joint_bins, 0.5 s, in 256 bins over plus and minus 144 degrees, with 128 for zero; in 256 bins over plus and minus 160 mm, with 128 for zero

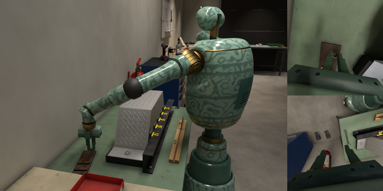R joints 79 84 -57 117 132 -112 41, 402 -393 361, 21 13 -97, -50 87 1, 60. L joints 44 72 -67 61 111 -70 134, 373 619 40, 1 -1 -100, -77 -64 0, 16. Torso joints 380. Base. Camera -551 1186 667, 66 -69 -31, -72 -69 0

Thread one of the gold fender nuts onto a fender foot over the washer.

128 128 128 128 128 128 128 140 133 127 129 147 121 119 128 0 128 128 128 128
